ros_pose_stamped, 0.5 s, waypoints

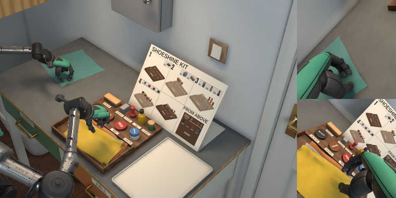R 497 -202 110, 0 0 -100, 98 22 0, 25, tips 15 27 124, 24 67 126, 6 67 125, -10 40 66, -21 39 59. L 639 262 15, 0 -1 -100, -99 16 0, 16, tips 15 -32 124, 24 -62 125, 7 -63 125, -10 -41 63, -21 -40 57. Base. Camera -87 -1133 1172, 52 56 -65, 74 -68 1
right_pose: {position: {x: 0.4975, y: -0.2025, z: 0.1104}, orientation: {x: -0.626, y: -0.780, z: -0.003, w: 0.000}}
right_gripper: {position: 0.0254}
right_thumb: {thumb_x: 0.0153, thumb_y: 0.0268, thumb_z: 0.1243}
right_index: {index_x: 0.0238, index_y: 0.0672, index_z: 0.1256}
right_middle: {middle_x: 0.0060, middle_y: 0.0672, middle_z: 0.1252}
right_ring: {ring_x: -0.0098, ring_y: 0.0401, ring_z: 0.0662}
right_little: {little_x: -0.0208, little_y: 0.0394, little_z: 0.0595}
left_pose: {position: {x: 0.6386, y: 0.2619, z: 0.0147}, orientation: {x: 0.647, y: -0.763, z: 0.001, w: 0.003}}
left_gripper: {position: 0.0159}
left_thumb: {thumb_x: 0.0151, thumb_y: -0.0315, thumb_z: 0.1236}
left_index: {index_x: 0.0236, index_y: -0.0622, index_z: 0.1247}
left_middle: {middle_x: 0.0067, middle_y: -0.0628, middle_z: 0.1250}
left_ring: {ring_x: -0.0101, ring_y: -0.0406, ring_z: 0.0634}
left_little: {little_x: -0.0211, little_y: -0.0398, little_z: 0.0571}
base: {forward: 0.0000, left: 0.0000, turn_left: 0.000}

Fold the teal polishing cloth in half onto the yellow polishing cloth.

right_pose: {position: {x: 0.4980, y: -0.2031, z: 0.1095}, orientation: {x: -0.623, y: -0.782, z: -0.002, w: -0.005}}
right_gripper: {position: 0.0252}
right_thumb: {thumb_x: 0.0154, thumb_y: 0.0265, thumb_z: 0.1244}
right_index: {index_x: 0.0238, index_y: 0.0668, index_z: 0.1256}
right_ring: {ring_x: -0.0099, ring_y: 0.0400, ring_z: 0.0657}
right_little: {little_x: -0.0214, little_y: 0.0394, little_z: 0.0596}
left_pose: {position: {x: 0.6018, y: 0.2262, z: 0.0129}, orientation: {x: 0.649, y: -0.761, z: -0.003, w: 0.006}}
left_gripper: {position: 0.0154}
left_thumb: {thumb_x: 0.0150, thumb_y: -0.0320, thumb_z: 0.1239}
left_index: {index_x: 0.0230, index_y: -0.0615, index_z: 0.1236}
left_middle: {middle_x: 0.0067, middle_y: -0.0627, middle_z: 0.1251}
left_ring: {ring_x: -0.0101, ring_y: -0.0407, ring_z: 0.0641}
left_little: {little_x: -0.0213, little_y: -0.0398, little_z: 0.0583}
base: {forward: 0.0001, left: 0.0002, turn_left: -0.001}
